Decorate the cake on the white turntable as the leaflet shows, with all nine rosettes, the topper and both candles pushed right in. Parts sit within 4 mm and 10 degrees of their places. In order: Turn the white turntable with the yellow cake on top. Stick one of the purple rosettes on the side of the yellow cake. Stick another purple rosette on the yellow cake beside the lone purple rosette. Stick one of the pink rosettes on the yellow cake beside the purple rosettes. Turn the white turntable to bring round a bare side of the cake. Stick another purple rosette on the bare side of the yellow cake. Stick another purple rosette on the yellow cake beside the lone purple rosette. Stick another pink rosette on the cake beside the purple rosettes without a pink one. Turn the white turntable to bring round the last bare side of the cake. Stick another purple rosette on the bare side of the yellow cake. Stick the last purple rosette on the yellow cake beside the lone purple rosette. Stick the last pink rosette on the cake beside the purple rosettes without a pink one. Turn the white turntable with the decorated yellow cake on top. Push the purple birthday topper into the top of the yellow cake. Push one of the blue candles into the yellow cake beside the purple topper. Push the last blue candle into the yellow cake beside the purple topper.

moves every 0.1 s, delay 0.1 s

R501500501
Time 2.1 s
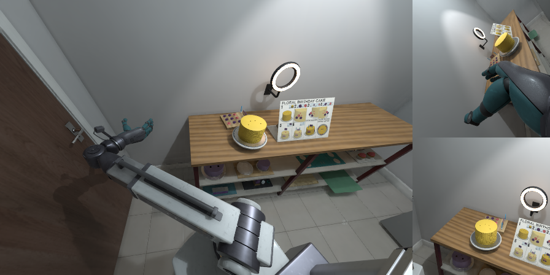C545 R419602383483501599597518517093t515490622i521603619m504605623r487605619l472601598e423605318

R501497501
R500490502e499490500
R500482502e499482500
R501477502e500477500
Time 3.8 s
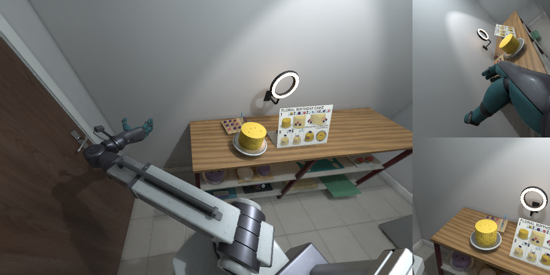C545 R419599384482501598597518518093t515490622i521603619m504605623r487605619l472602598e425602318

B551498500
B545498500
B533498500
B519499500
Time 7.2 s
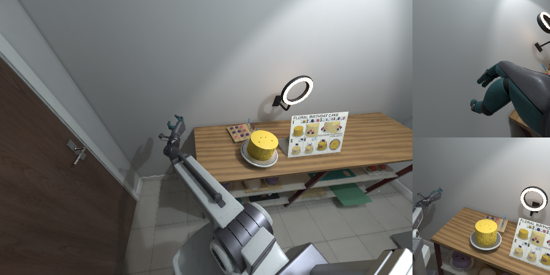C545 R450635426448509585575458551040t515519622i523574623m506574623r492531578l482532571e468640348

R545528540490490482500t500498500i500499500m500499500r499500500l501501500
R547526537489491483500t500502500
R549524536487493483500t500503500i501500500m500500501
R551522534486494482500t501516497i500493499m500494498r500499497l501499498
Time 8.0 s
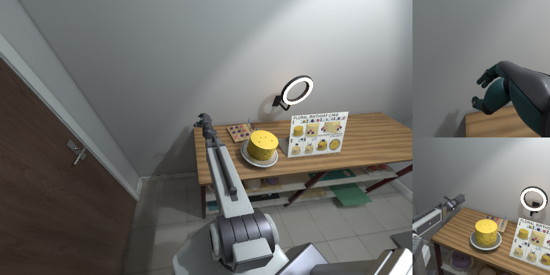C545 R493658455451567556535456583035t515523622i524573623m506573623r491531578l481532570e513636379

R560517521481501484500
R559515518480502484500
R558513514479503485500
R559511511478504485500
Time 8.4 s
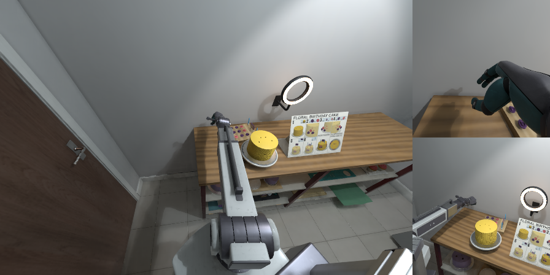C545 R516665461467586538529471591036t515522622i524573623m506573623r491531578l481532570e525631390

R559510507478506485500
R559508502477507485500
R558507498476508485500
R554505493476510485500
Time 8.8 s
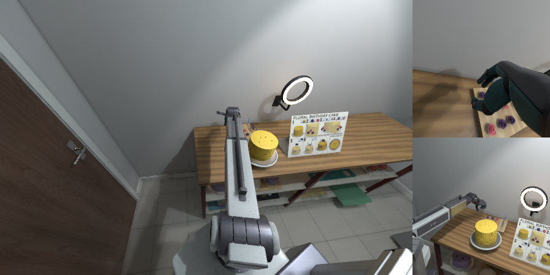C545 R542670462488599508534496594036t515522622i524573623m506573623r491531578l481532570e538623404

R550503488476511486500
R546502482476511486500
R541501478476512486500
R535501472477513487500
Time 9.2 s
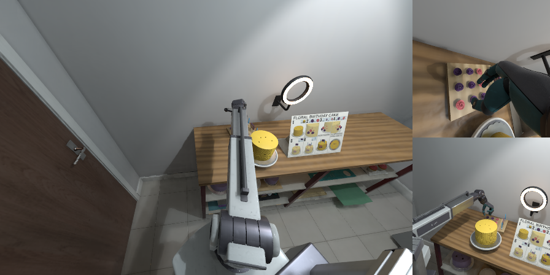C545 R567670451507595470554522581036t515522622i524573623m506573623r491531578l481532570e547616417

R530501468478513488500
R523501467480511489500
R515502470484509491500
R508502476488507493500
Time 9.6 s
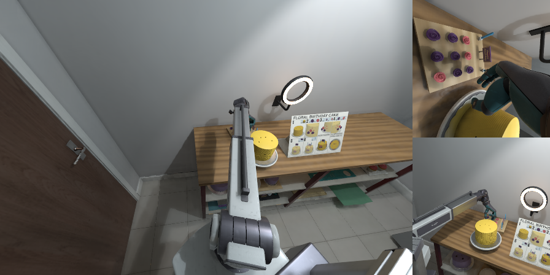C545 R577670438512583446569532565036t515522622i524573623m506573623r491531578l481532570e550618420

R504502484492504495500
R500502493496502498500
R499501499
hold
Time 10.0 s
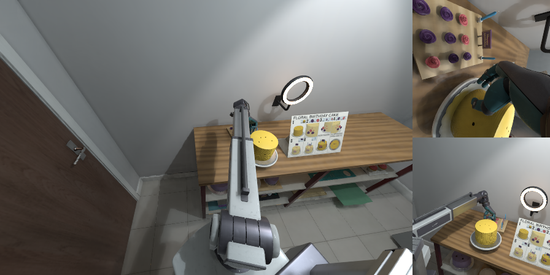C545 R579670431512577438575534557036t515522622i524573623m506573623r491531578l481532570e550620420

hold
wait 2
R498500501
hold
R498500501
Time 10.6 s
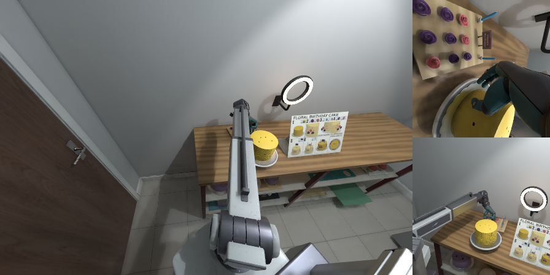C545 R579670431512577437574534557036t515522622i524573623m506573623r491531578l481532570e550620420

hold
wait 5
R500504496
R501508492
R502513489
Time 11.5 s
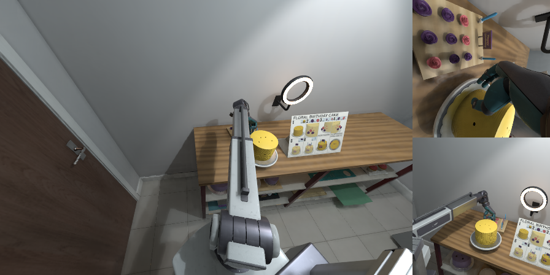C545 R579671431512577437574534557036t515522622i524573623m506573623r491531578l481532570e550621420

R502515490
R501514493
R500511497
R499506500
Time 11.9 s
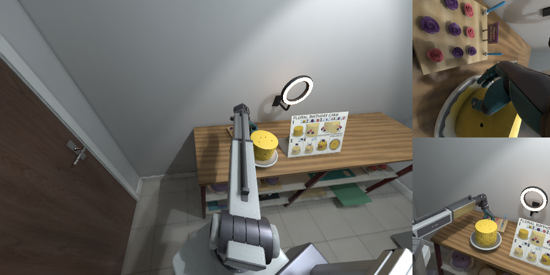C545 R580677427512577437574534557036t515522622i524573623m506573623r491531578l481532570e550626416

hold
hold
hold
R499501500
R499502500
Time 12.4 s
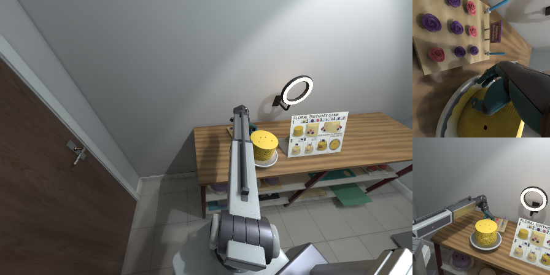C545 R580678427512577437574534557036t515522622i524573623m506573623r491531578l481532570e550627415

R500503500
R500504501
R499504501
R499503501
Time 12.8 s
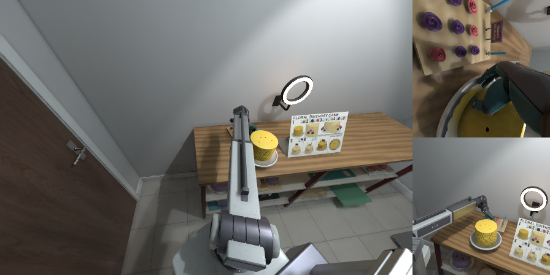C545 R580680427512577438574534557036t515522622i523573623m506573623r491531578l481532570e550629415

R500500500
R500499500
hold
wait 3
R498500500500499500500
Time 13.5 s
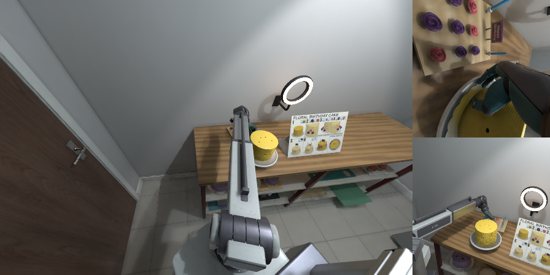C545 R580681428513577438573534558036t515522622i524573623m506573623r491531578l481532570e551629417

R495502499500497499500
R491503496500494499500
R488503494500491500500
R486502491499488500500
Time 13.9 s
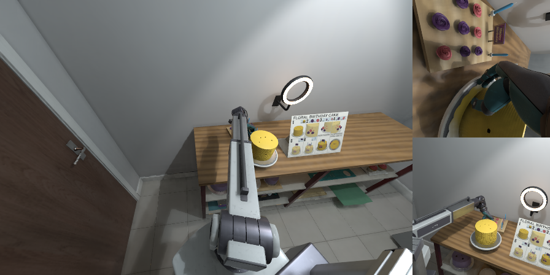C545 R577680426517577439571534562035t515522622i523572623m506573623r491531578l481532570e548629414

R484502487499485500500
R482502484500484500500
R482502481500483501500i501503500
R483501480499482501500
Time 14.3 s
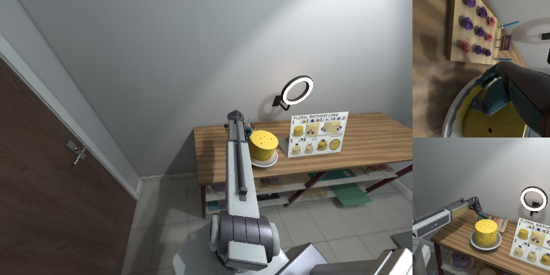C545 R571680421530577444556533576035t515522622i523571623m506573623r491531578l481532570e541629404

R485502479499482500500i502504501
R487502478499482500500
R490502478499483500500
R492502479499484501500i501505500
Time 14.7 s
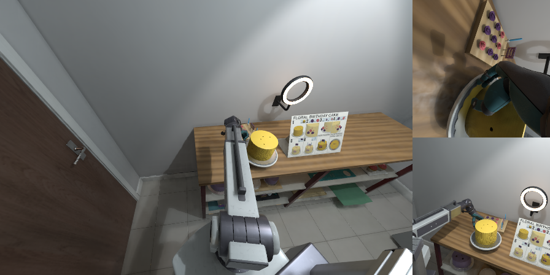C545 R565680412545577455532534589035t515522622i524571623m506573623r491531578l481532570e534629384

R494502482499486501500
R497502486499489500500i501506500
R498502490500493500500
R499501493500496500500i502506500
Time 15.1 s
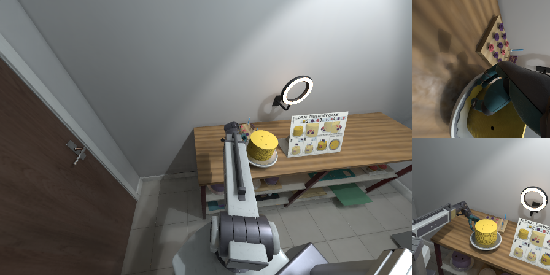C545 R564681407552577463516534593035t515522622i523572623m506573623r491531578l481532570e534629376

R499502497499498500500
R500502500
hold
hold
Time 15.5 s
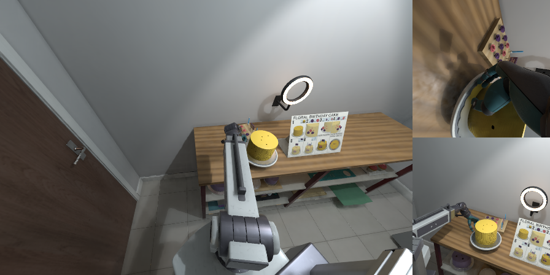C545 R563680405553577464515534593036t515522622i524573622m506573623r491531578l481532570e533628372

R498496502500500501500
R497491506501499502500
R498491518503498503500i500501501
R500495530505498505500i499497500
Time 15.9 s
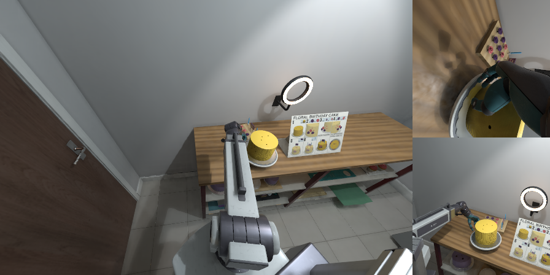C545 R563678409552579467511532594038t515522622i525577623m506573623r491531578l481532570e535627375

R503500542508497508500i499496500
R506503550511496511500
R509505553513495512500
R512506552514495512500
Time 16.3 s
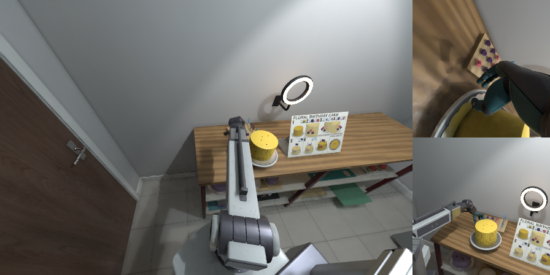C545 R565679429541589481502520598036t515522622i524573623m506573623r491531578l481532570e543627387

R514508546513495511500
R514509540511496510500
R511509529508497507500
R508508520506497505500
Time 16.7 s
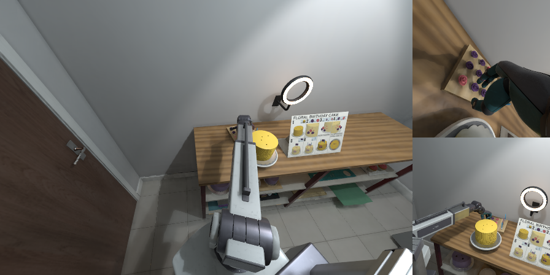C545 R570682445529596496496505600036t515522622i524573623m506573623r491531578l481532570e554630395

R505506512505498504500
R502505507
R500504503
R500502501501500500500
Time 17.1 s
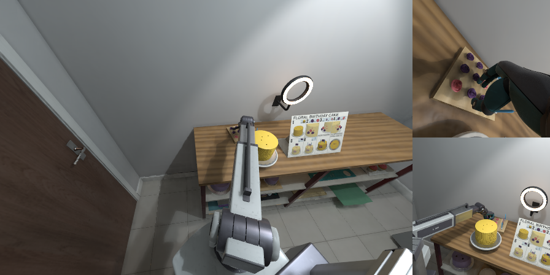C545 R571684448526597500494501600036t515522622i524573623m506573623r491531578l481532570e557633397

hold
hold
hold
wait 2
R499506499t500503500i499496500m500496500
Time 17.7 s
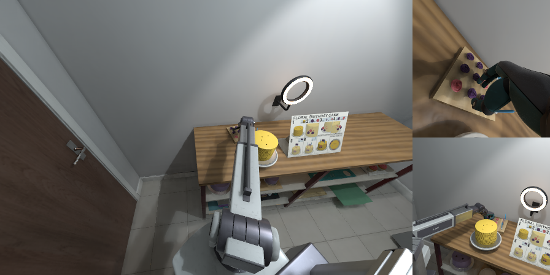C545 R571684448526597501494500600036t515522622i524573623m506573623r491531578l481532570e557633396

R500512498t500504500i499494500m500495500
R500514499t500504500i500494500m500495500
R500511500t500504500i500494500m500495500
R499507500t500504500i500494500m500495500
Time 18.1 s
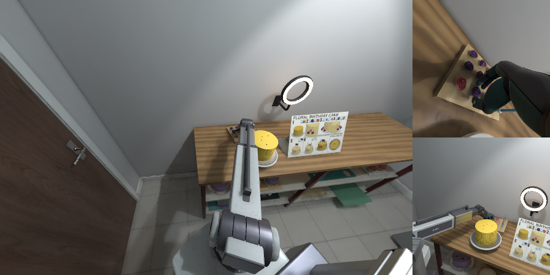C545 R571689448526597501494500600027t515526622i524567623m506568623r491531578l481532570e557636396

Rt500504500i500494499m500495500
Rt500499500i500498500m500495500
Rt500504499i500498500m500498499l501500500
Rt501509497i499496499m500497498r500499497l501500498
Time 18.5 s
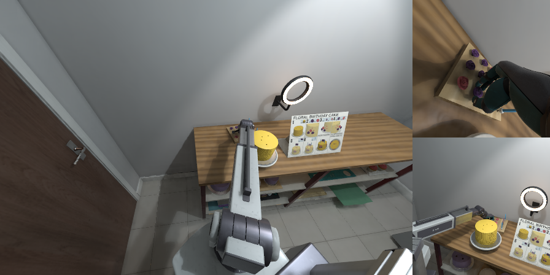C545 R571690448526597501494500600022t515526622i524563623m507563623r491531578l481532570e557637395

Rt501512497i499495499r501499496l502499496
Rt501508498r501499496
Rt501508498m499496499r500499496l502500496
Ri499494499r500499496l502500496
Rt501508498r500499496l501499496
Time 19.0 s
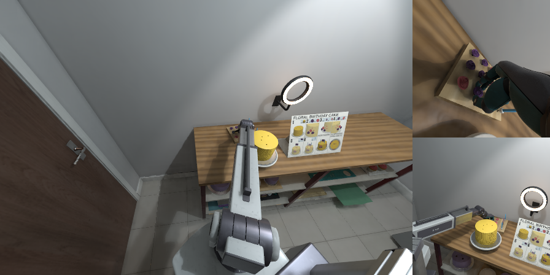C545 R571690448526597501494500600020t515528622i524563623m506564623r492530574l483531566e557637395

R500499501t501509498r500499496l501499496
R500493501m500496498r500499496l500499496
R499486501r500499496
R500480500500501502500r500499496l500500498
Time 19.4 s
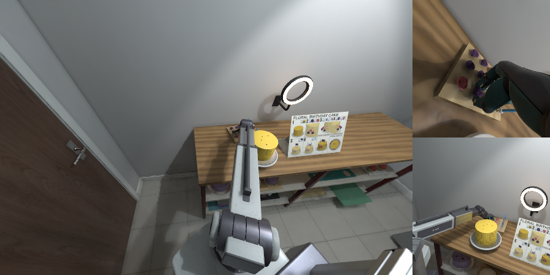C545 R571689448526597501494500600020t515528622i524563623m506563623r492529570l484530560e557636395

R502477500501502505500
R509469499502505511500t501510497r500500497l500501499
R517461498502507517500
R529456494503509521500r500500497
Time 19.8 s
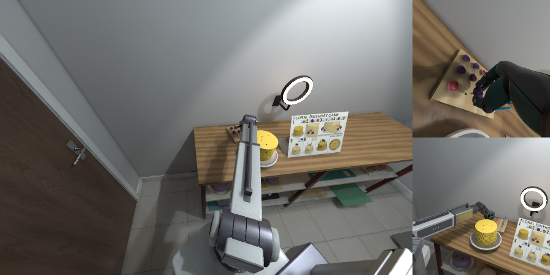C545 R573679447518598502498498600020t515528622i524563623m506563622r492528566l483530558e561628395

R538455491504510522500t501512497i499494499m500496499r500501498
R545460486504510522500r500501498l501500500
R549466483503510522500
R552473478503510523500m500495498r499500498
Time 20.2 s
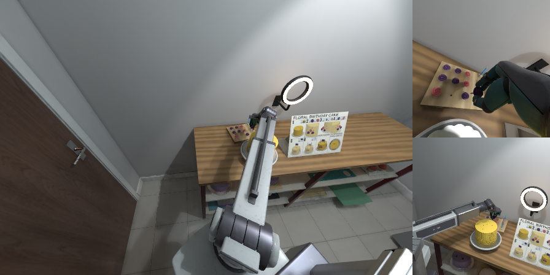C545 R587660443487599507513494599019t515528622i524563623m506563623r492529565l483531557e582614389

R553479474503510523500
R552487468503510523500
R550494464503511523500
R546501459504511523500
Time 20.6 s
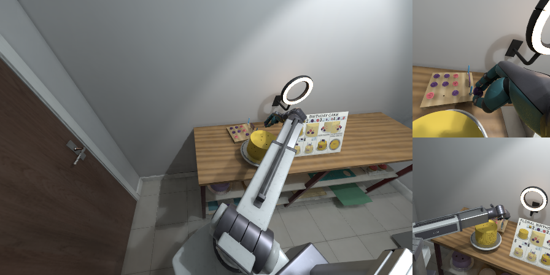C545 R610650430454587518531497595019t515528622i524562623m506563623r492528564l483531556e614612372

R541507455504511523500
R533514451503511524500
R524520448503511525500
R512524446504511525500
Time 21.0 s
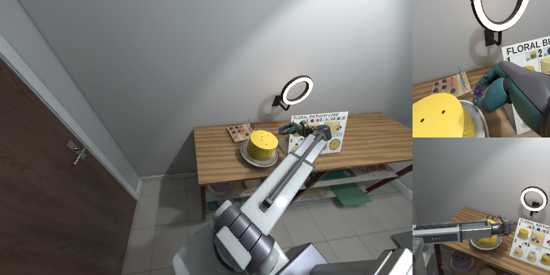C545 R624653413433568531545503589019t515528622i524562623m506563622r492528564l483531556e628621356

R503526446504511524500
R492525451503510522500
R486523459502508520500
R483517471502506516500
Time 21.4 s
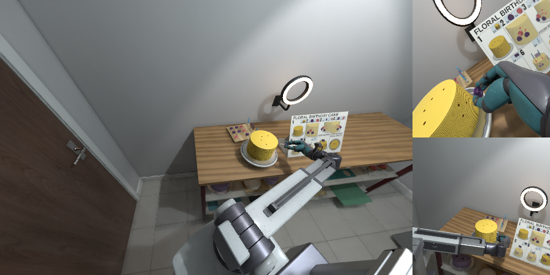C545 R625663389420536548556517581019t515528622i524562623m506563622r492528564l483531556e627642327

R485511483501504511500t502512496
R489507492500503507500
R493504498500502504500
R496501501500500502500
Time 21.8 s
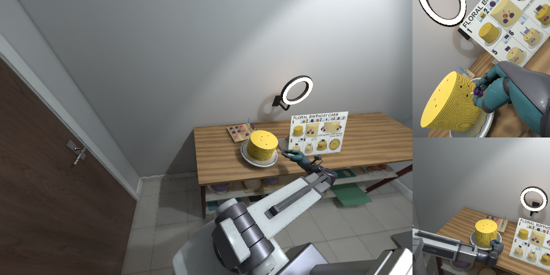C545 R620667382419522554558524578019t515528622i524562623m506563622r492528564l483531556e623647322

R498500501
hold
hold
hold
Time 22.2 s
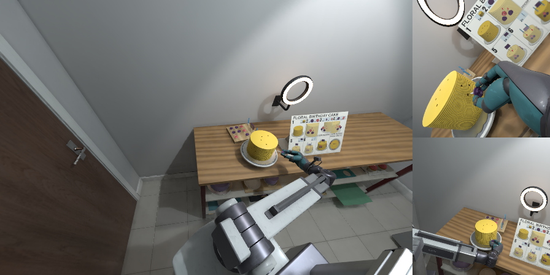C545 R620667382419521554558525578019t515528622i524562623m506563622r492528564l483531556e622648321

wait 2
R498501502501499502500
R497503503503498503500
R497503504503497504500
R497502503502498503500
R498501502501499501500
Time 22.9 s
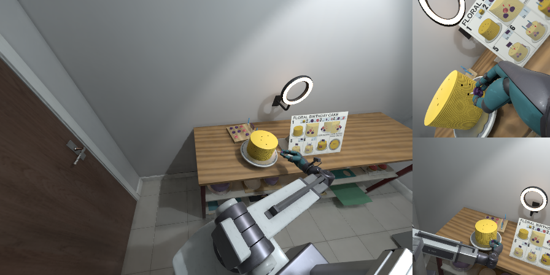C545 R619668383416516553555524580019t515528622i524562623m506563622r492528564l483531556e623650323

hold
hold
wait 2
R498500501
R497500502
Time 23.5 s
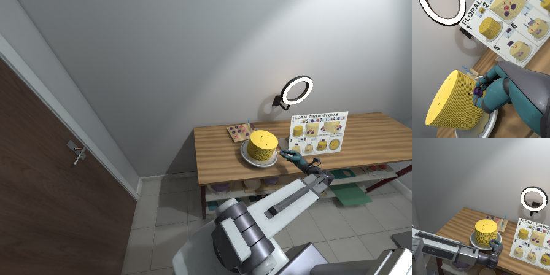C545 R618668383416515552554524581019t515528622i524562623m506563622r492528564l483531556e624651323

R496499502
R497499502
R498500502
R498500502
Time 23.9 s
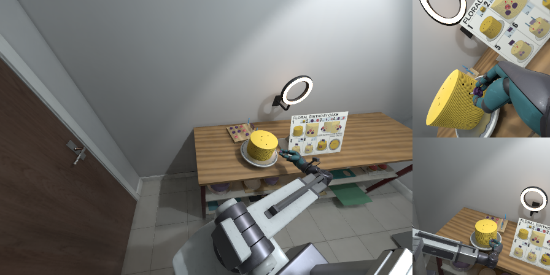C545 R618668384416515552554524581019t515528622i524562623m506563622r492528564l483531556e623651324

R497500502
hold
R497499502
R497499502
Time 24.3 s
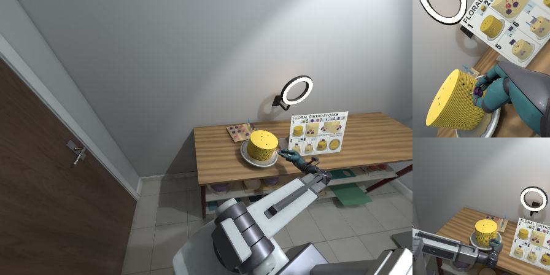C545 R617668385416515552554524581019t515528622i524562623m506563622r492528564l483531556e622651324

R496500503
R495500503t503512497i499493499m500496499
R494500504
R494500504
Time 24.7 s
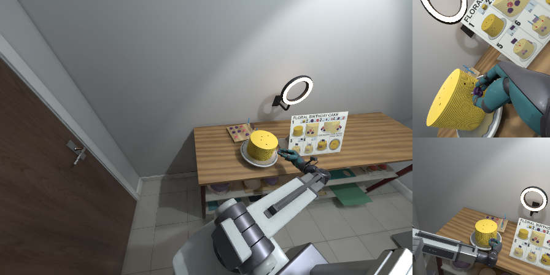C545 R615668385416515552554524581019t515528622i524562623m506563623r492528564l483531556e621651325

R495500504
R495500504
R494500504t502510497i499494499m500497499
R495500503t501509497i499495499m500498499
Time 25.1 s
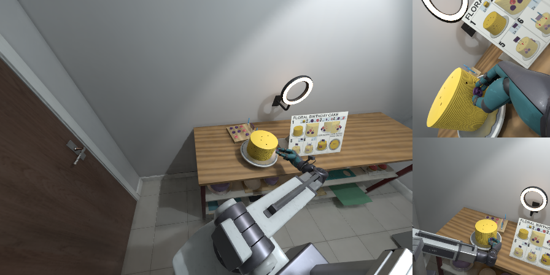C545 R614668387416515552554524581019t516528622i524562623m506563623r492528564l483531556e619651326

R496499503r500501499l500500502
R496499503
R496500502
R497500502
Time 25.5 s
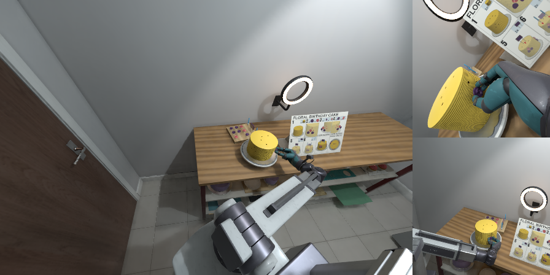C545 R612668388416515552554524581020t516528622i524562623m506563623r492529564l482531557e618651327

hold
R498500501
hold
hold
R499500501t501510497l501500501
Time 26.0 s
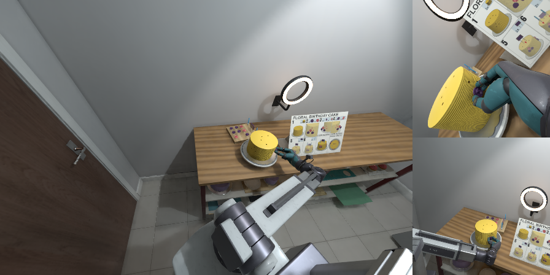C545 R612668388416515552554524581020t516528622i524562623m506563623r492529564l482531557e617651327

Rl501500500
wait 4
Rt500505499i499497500m500499500
Rt500499500i500501500m500499500r500500501l500500501
R498500501m500501500r500500501l500500501
Ri500501500r500500499l501500500
Rt500499500i500501500m500502500r500500499l500500499
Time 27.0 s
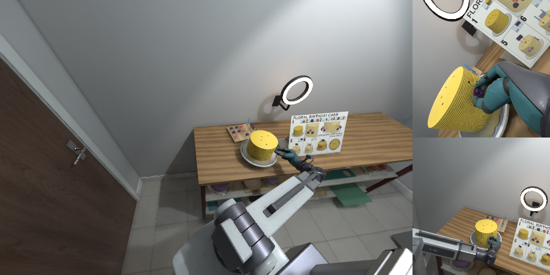C545 R612668388416515552554524581022t516526622i524564623m506564623r492529565l482531558e617651327

Ri500501500m500502500
Rt500497500i500503500m500503500
Rt500498500i500503500
Rt500499500i500503500
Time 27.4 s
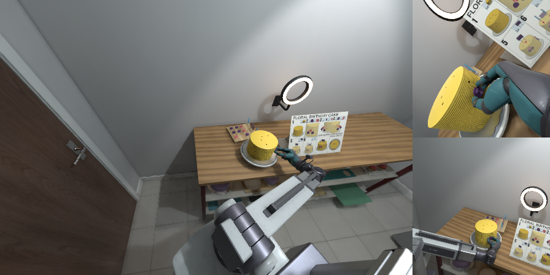C545 R612668388416515552554524581027t515524622i524566623m506567623r492529564l482531557e617651327

Rt500501500
Rt500502500
hold
Ri500499500
hold
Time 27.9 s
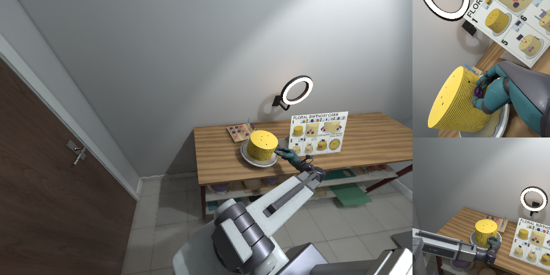C545 R612668388416515552554524581027t516526622i524567623m506568623r492529564l482531557e617651327

hold
hold
R505500497t500498500i500503500m500503500r500500501l501500502
R510498494500499499500t500496500i500508500m500505500r499501507l500501505
